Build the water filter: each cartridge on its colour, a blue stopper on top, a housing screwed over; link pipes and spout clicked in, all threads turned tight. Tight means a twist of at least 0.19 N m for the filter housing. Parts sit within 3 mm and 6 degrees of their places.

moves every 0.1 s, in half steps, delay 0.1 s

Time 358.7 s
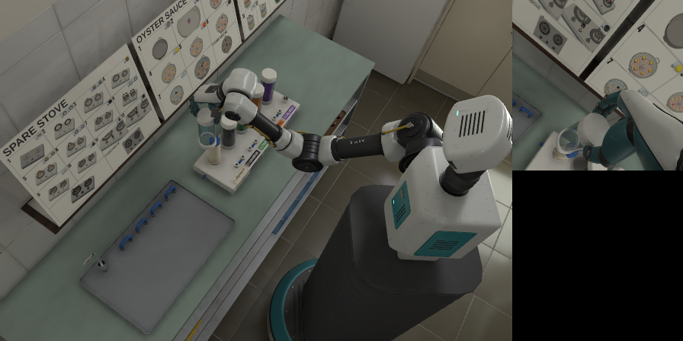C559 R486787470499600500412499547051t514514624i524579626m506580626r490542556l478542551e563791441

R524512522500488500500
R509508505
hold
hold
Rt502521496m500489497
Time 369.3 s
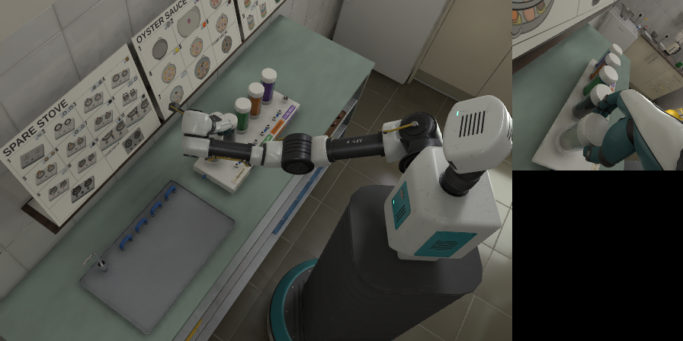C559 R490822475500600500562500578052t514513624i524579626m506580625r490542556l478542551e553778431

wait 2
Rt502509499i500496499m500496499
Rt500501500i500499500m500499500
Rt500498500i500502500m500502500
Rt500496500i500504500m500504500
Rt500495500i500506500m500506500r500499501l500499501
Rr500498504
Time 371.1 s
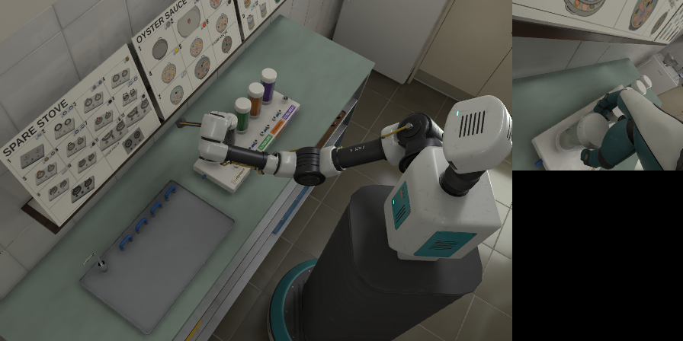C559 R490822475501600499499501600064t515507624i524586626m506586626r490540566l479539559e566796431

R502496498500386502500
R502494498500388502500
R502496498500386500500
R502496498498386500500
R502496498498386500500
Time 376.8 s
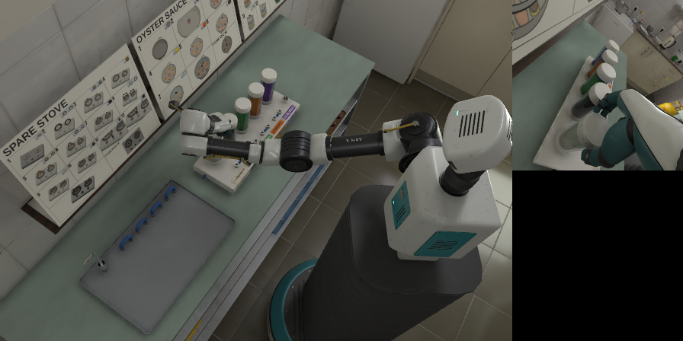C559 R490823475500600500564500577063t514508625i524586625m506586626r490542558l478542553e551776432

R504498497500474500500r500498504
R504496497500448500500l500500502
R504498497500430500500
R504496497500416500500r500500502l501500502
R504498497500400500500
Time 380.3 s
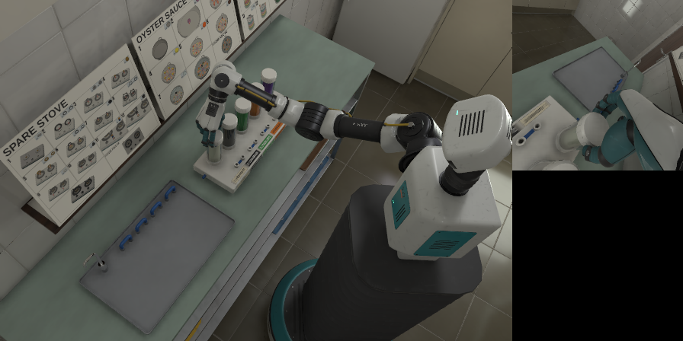C559 R490823475500600501457501410051t515513624i524580625m506580625r490540563l479539557e568784464

R504496497500598500500m500492498r500500497l500500498
R504496497500606500500r500500497l500500498
R502498498500612500500
R502496498500616502500r499501498l500501498
R502496498502616500500
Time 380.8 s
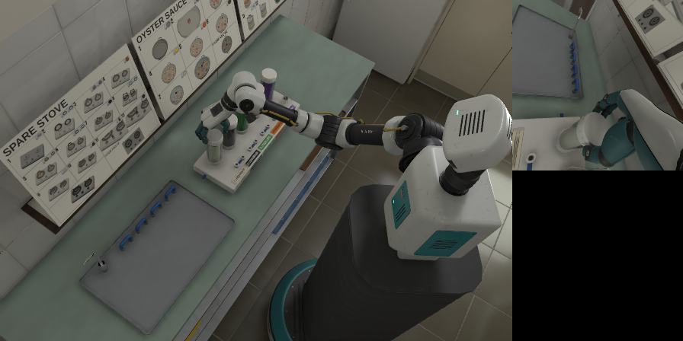C559 R490823475501600500405501470051t515513625i524580625m506579625r491540559l479539554e585799464

R502496498502614500500
R502496498502614500500r500501499l500501499
R502496498502614500500
R502496498502616498500
R502496498502616498500m500493499r500501499l500501499
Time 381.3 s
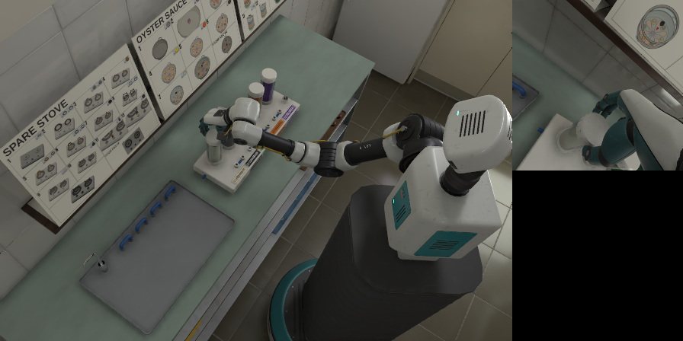C559 R490823475500600499422500563051t515513625i524579625m506579625r490541557l478541552e581807443

R502496498502616498500
R501496496502614498500
R501496496502614498500
R501496496502608498500
R502496498502592500500t502514499r500501499
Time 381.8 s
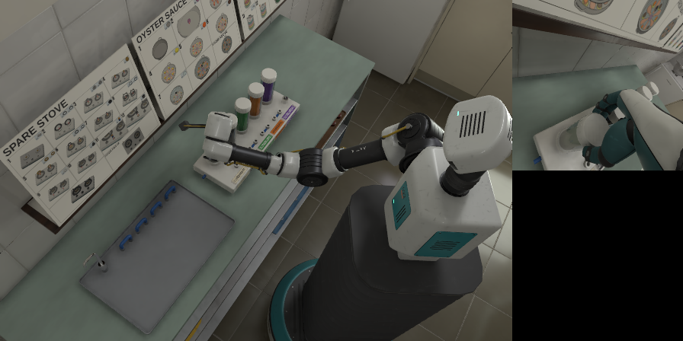C559 R490823475500600499508501600051t514513625i524579625m506579625r490542556l478542551e564795432

R502496498502580500500
R504496497500562498500
R504496497500536498500t505514499
hold
hold
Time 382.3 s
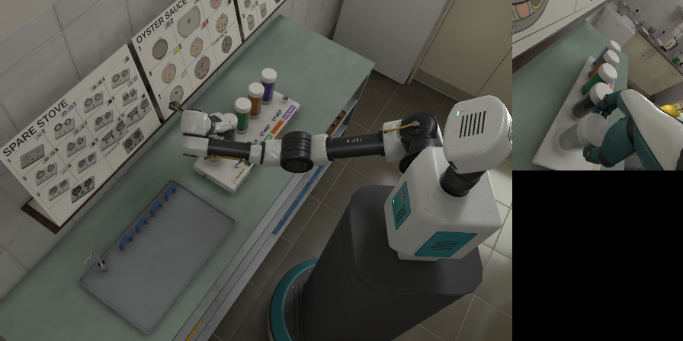C559 R490823475500600500564500577051t513513625i524579625m506579625r490543555l478542551e551776432

Rt503511499i499495500m500494499
R502496498t501504500i500498500m500498500
Rt499499500i500501500m500501500
Rt499497500i500503500m500503500
Rt500495500i500505500m500505500
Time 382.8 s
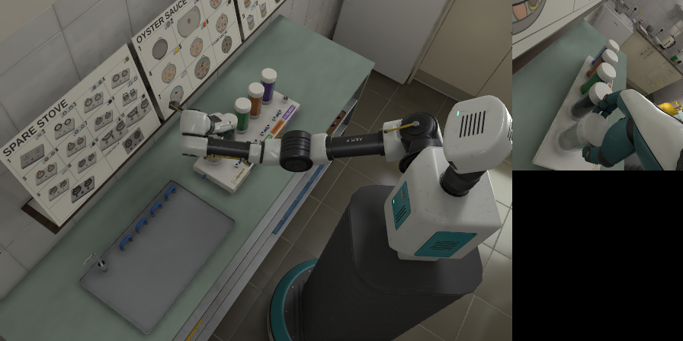C559 R490823475500600500564500577053t514512625i524580625m506579626r490543555l478542551e551776432

Rt501495500i500506500m500507500r500499502l500500502
Rt501498500i500504500m500505500r500498506l501498505
Rr500498505l501497505
R504496497500496500500m501500500r500499507l501498505
R502496498500474500500l500500503
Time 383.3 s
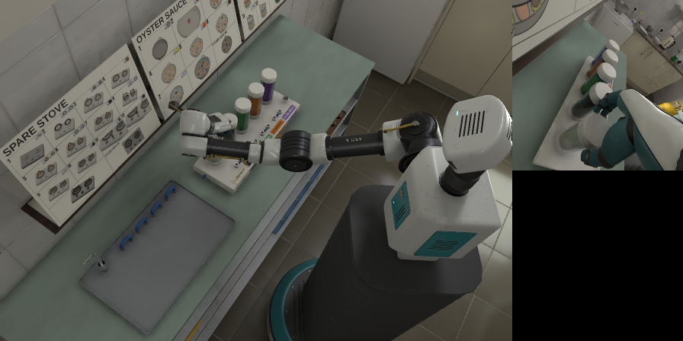C559 R490823475500600500564500577064t514507625i524586625m506586626r490541560l479540555e551776432

R504496497500448500500r500500504l500500503
R504496497500430500500
R504496497500416502500r500500502
R502496498500400502500
R504498497500390500500
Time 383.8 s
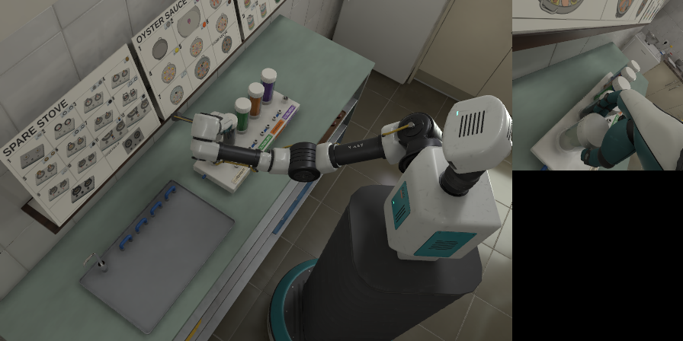C559 R490823475500600499525501597064t515507625i524586625m507586626r490540565l478539559e561791431

R504496499500386500500
R504496497500386500500
R502496498500388502500
R500496498500386502500
R502496498500386500500
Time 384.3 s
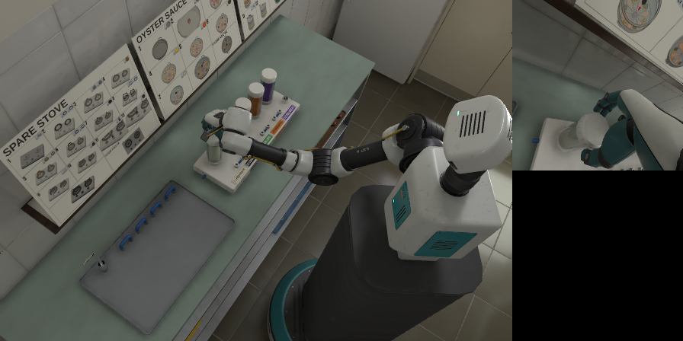C559 R490823475501600500435501576063t515507625i524586625m507586626r490541566l478539559e578806439

R502496498500386500500
R502496498498386500500
R502496498498386500500
R502496498496386501500
R502494498496390501500
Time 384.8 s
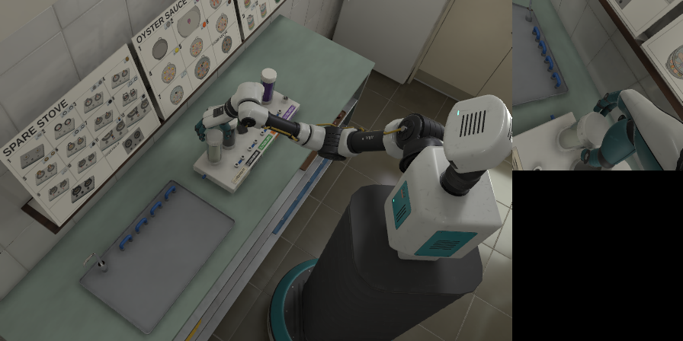C559 R491823475501600502401501488064t515507625i524586625m507586626r490541566l478539559e586802461

R502494500498390500500
R502494498498400500500
R500494498498408498500
R502494498498418498500
R504494497498446500500
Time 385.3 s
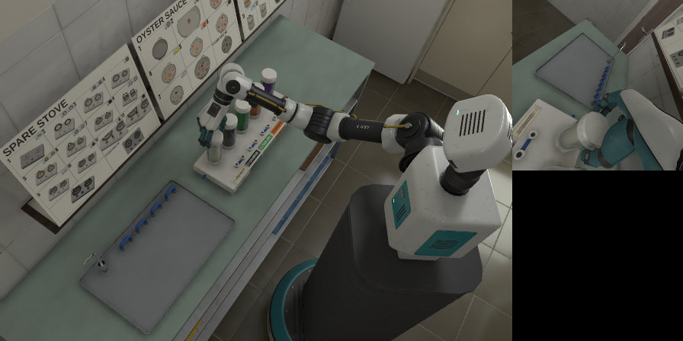C559 R490824475500600501446501416063t515507625i524586625m507586626r490541566l478539559e572787465

hold
hold
hold
hold
R501496496t500510500i500489500m500489500
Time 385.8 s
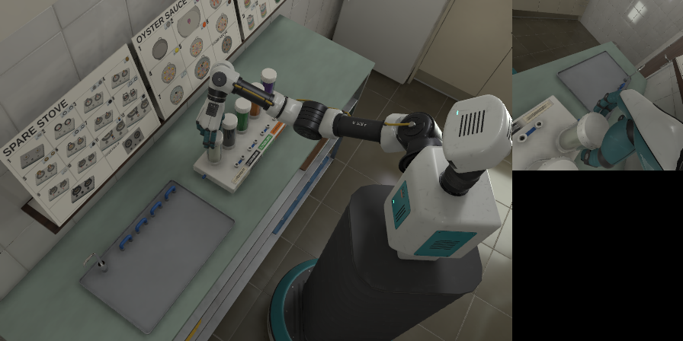C559 R491823475500600500468500405063t515507625i524586625m507586626r490541566l478539559e565780463

Rt500511500i500488500m500488500
Rt500511500i500488500m500488500
Rt501500500i499500500m500499499
Rt501506499i499499499m499498498r500500498
Rt501512498i499496499m499496498r500500497l501500497
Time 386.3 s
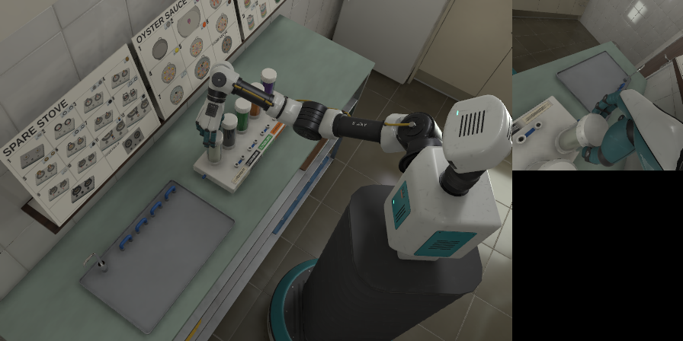C559 R490823475500600500468500405052t515511625i525579626m507579626r490541566l478539559e565780463

R502496500502514500500t501514498i499494499m500493498
R502496500502542500500i499492500m500492499r500500497
R504496497500568500500m500491499r500500497l500500498
R504496499500586502500l500500498
R504496497500598500500t500513499i499492499r500500497l500501498
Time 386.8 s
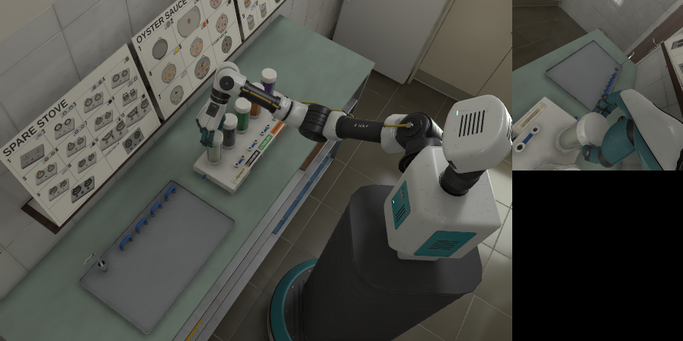C559 R490823475500600500446501416051t515513624i524580626m506580626r490540562l479539556e572787465

R504496497500608500500
R502498498500612500500m500492498r500500497l500501498
R502496498502614500500
R502496498502614500500
R502496498502614500500r499501498l500501498
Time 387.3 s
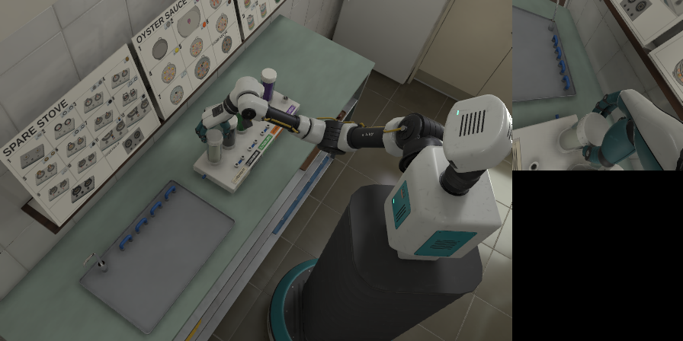C559 R490823475500600499400500490051t514513625i524579625m506579626r491540558l479541553e586802461

R502496498502614500500
R504496497502616498500
R504496497502614498500
R502498498502616498500r500502499
R502496498502616498500
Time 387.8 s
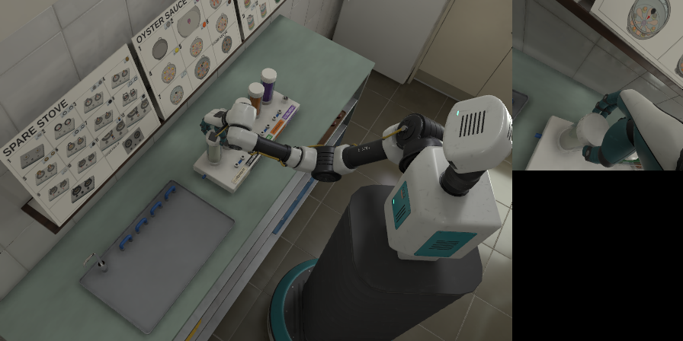C559 R490824475500600499436501577051t515513625i524579625m506579626r490541556l478542551e579806439

R502496498502614498500
R502496498502614498500
R502496498502604498500
R504496497500590498500
R502496498500580500500
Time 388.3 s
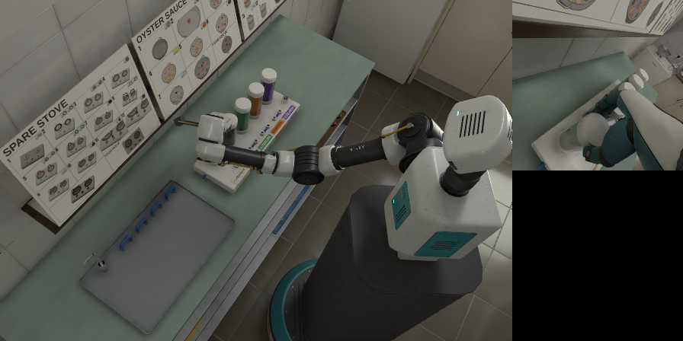C559 R490824475500600500526500597051t513513625i524579625m506579625r490543556l478542551e561791431

R504496497500562500500
R504496497500534500500
R504496497500512500500
hold
hold
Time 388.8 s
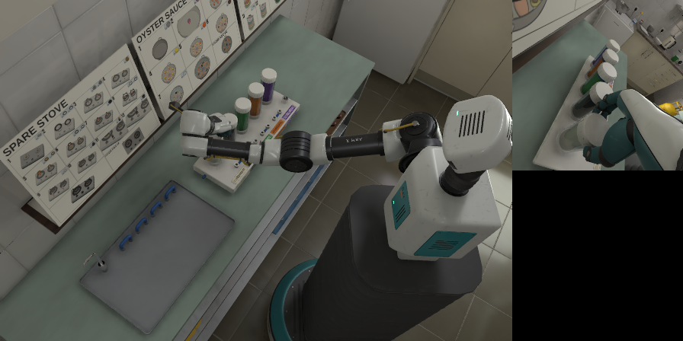C559 R490824475500600500564500577051t513513625i524579625m506579625r490543556l478542551e551776432

Rt502511499i499495500m500494499
Rt501504500i500498500m500498500
Rt500499500i500501500m500501500
Rt500497500i500503500m500503500
Rt500495500i500505500m500505500
Rt501495500i499506500m500506500r500499502l500499501
Rt501497500r500498506l501498505
Rt501500500i499502500m500502500r500499505l500499504
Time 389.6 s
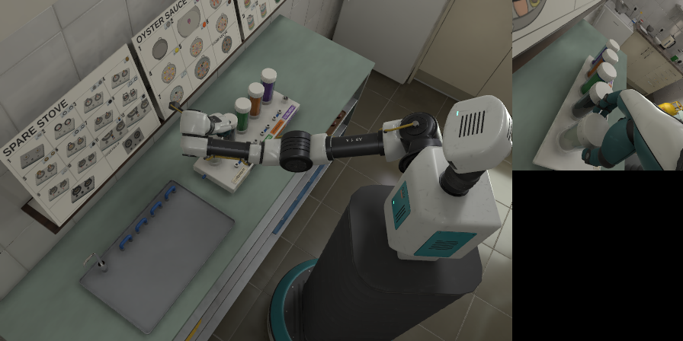C559 R490824475500600500564500577061t514508625i524584626m506584626r490543556l478541551e551776432

R502496498500496500500r500499503l500499503
R502496498500474500500r500498503l501498503
R504496497500450500500r500498504l501498503
R506498497500432500500
R504496497500416500500
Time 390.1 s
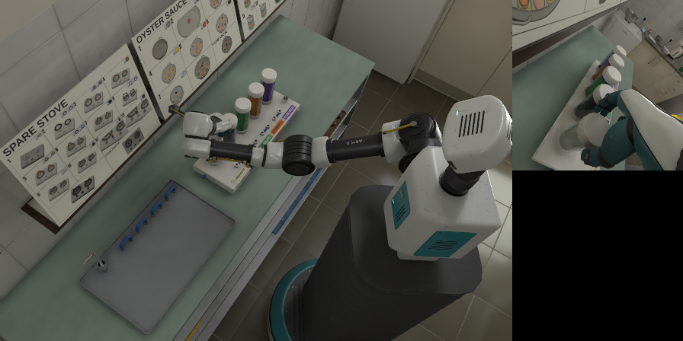C559 R490824475500600500551500586063t515508625i523586625m506586626r490539563l479538557e555782431

R502496498500402500500r500501501l500501501
R502498500500392500500r500501501
R504496499500392502500r500501501l500501501
R504496497500392502500
R502496498500394502500
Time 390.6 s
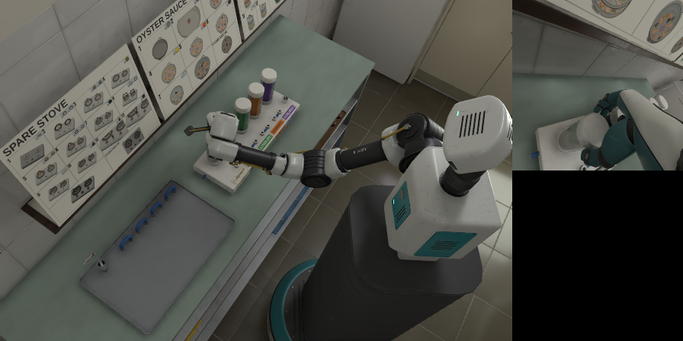C559 R490824475501600499471501596063t515508625i523586625m506586626r490540565l479539559e572802434

R502496498500392500500
R502496498500392500500
R502496498498390500500
R502496498498392500500
R502496498498392500500
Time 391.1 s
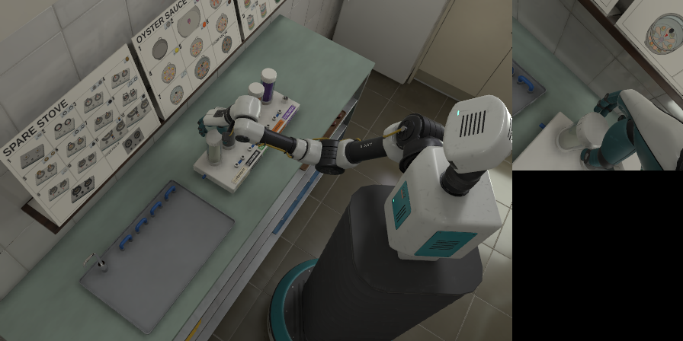C559 R491824475501600501406501534063t515508625i523586625m506586626r490540566l479539559e585806450

R502496498498392500500
R500496498498392500500
R500494498496392501500
R502494498496396501500
R502494500498400500500
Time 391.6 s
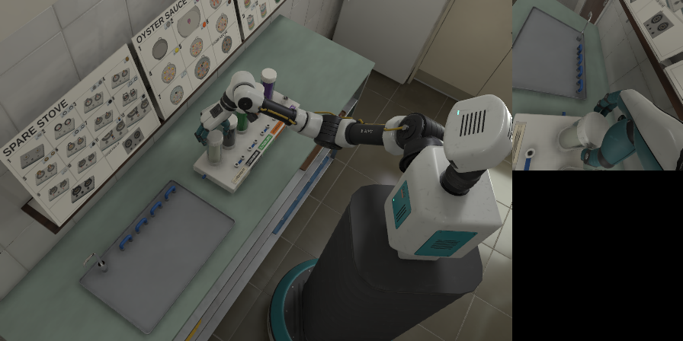C559 R490824475500600502416501445063t515508625i523586625m506586626r490540566l479539559e582796466

R502496498498416500500
R501494496498434498500
R504494497500450498500
R504494497502454500500
R504494497500456502500
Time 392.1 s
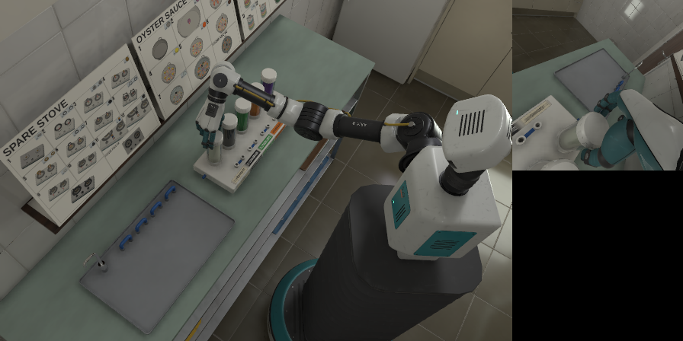C559 R490824475500600500468500405063t515508625i523586625m506586626r490540566l479539559e564780463

R503494495500470500500
hold
hold
hold
hold
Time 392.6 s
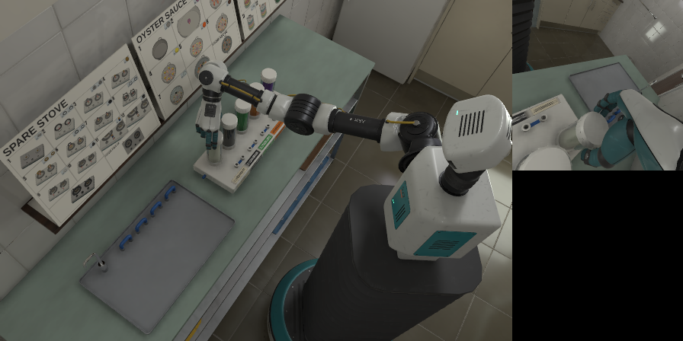C559 R490824475500600500489500401063t515508625i523586625m506586626r490540566l479539559e557769459

R506496497
Rt500510500i500490500m500489500
Rt500511500i500489500m500488500
Rt500511500i500489500m500488500
Rt500501500i500499500m500498499
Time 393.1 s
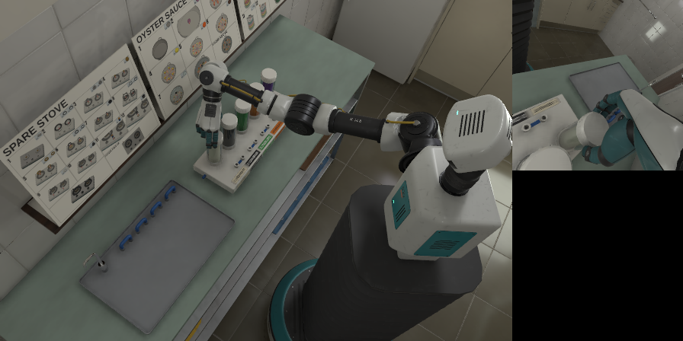C559 R490824475500600500488500401053t515512625i524580626m506580626r490540566l479539559e557769459

Rt501510499i499497499m500496498r500500498l500500499
Rt501518497i499493499m500492497r500500497l501500497
R504496499500508500500t502521496i499490498m500490497
R504496497500524500500t501521496i499488498m500487497r500500497
R504496497500538502500i499488499r500500497l501501498
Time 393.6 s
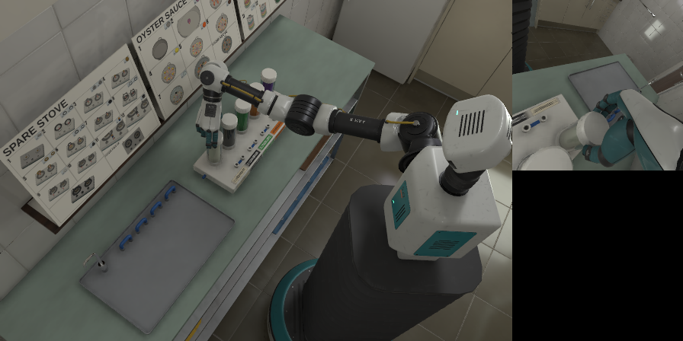C559 R490824475500600500485500401051t515514624i524581625m506580625r490540563l479539557e557770460

R506494497500544502500t501520497l501500498
R506494497500546500500r500500497l500500498
R504496497500556500500l500500498
R502496498500578500500
R504496497500596500500t503521496r500501498l500501498
